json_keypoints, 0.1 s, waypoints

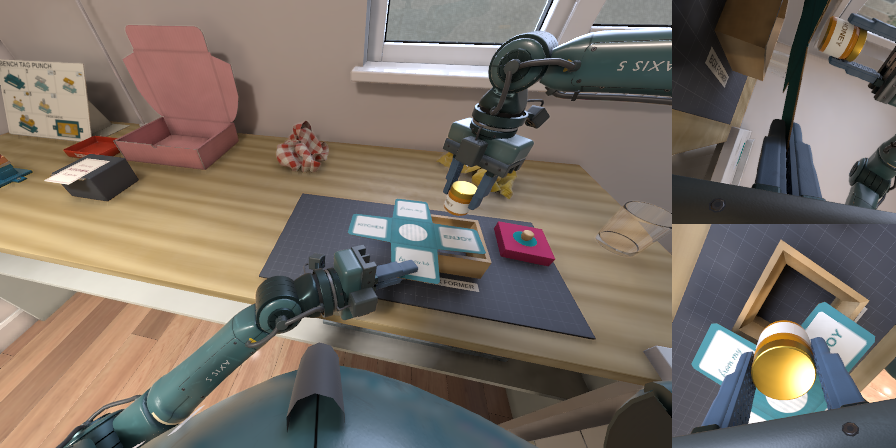R 467 -261 154, 0 1 -100, -87 -50 -1, 45. L 343 -135 99, 26 -96 -5, 11 -2 99, 1. Base. Head -3 43. Camera 112 -5 424, 73 -4 -68, -6 -100 0
{"right": {"points": [466.1, -262.5, 274.0, 495.1, -244.6, 154.4, 438.3, -277.0, 153.7]}, "left": {"points": [311.4, -19.3, 104.9, 343.9, -135.2, 109.7, 341.6, -134.8, 88.9]}, "base": [0.0, 0.0, 0.000], "head": [-0.056, 0.753]}

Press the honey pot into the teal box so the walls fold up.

{"right": {"points": [455.6, -272.5, 274.7, 483.2, -255.6, 155.0, 429.3, -286.9, 154.4]}, "left": {"points": [324.6, -105.4, 94.3, 356.4, -221.6, 98.8, 353.5, -220.8, 74.7]}, "base": [0.4, -0.2, 0.000], "head": [-0.056, 0.737]}
